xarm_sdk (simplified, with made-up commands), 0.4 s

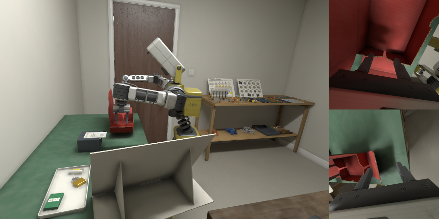R 472 -359 128, 11 39 -91, 17 -91 -37, 68. L 395 11 78, 1 -1 -100, -99 -17 -1, 57. Base. Camera 157 1174 517, -4 -96 -28, -100 3 6
right.set_servo_cartesian([471.7, -359.2, 128.5, -157.9, -9.6, 6.9])
right.set_gripper_position(526)
left.set_servo_cartesian([395.2, 10.9, 78.0, -179.5, -0.4, -80.3])
left.set_gripper_position(442)
base.move(0.0, 0.0, 0.0)

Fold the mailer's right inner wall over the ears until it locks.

right.set_servo_cartesian([466.6, -365.6, 71.2, -153.1, -8.8, 4.2])
left.set_servo_cartesian([391.0, 11.8, 66.1, -179.8, 0.1, -80.7])
left.set_gripper_position(452)
base.move(0.1, 0.0, 0.0)
